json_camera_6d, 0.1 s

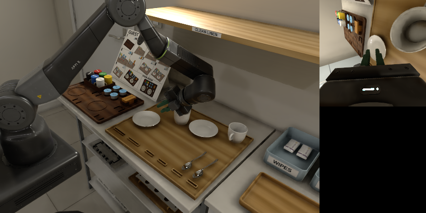R 9 5 967, -65 29 70, 58 79 22, 16. Base. Camera 1459, 4 -85 -52
{"arm": {"position": [0.009, 0.005, 0.967], "rotation": [0.491, -0.549, 0.677, 0.579, 0.786, 0.218], "gripper": 0.016}, "base": [0.000, 0.000, 0.000]}

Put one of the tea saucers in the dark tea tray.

{"arm": {"position": [0.012, 0.036, 0.954], "rotation": [0.555, -0.438, 0.708, 0.497, 0.856, 0.140], "gripper": 0.016}, "base": [0.000, 0.000, 0.000]}
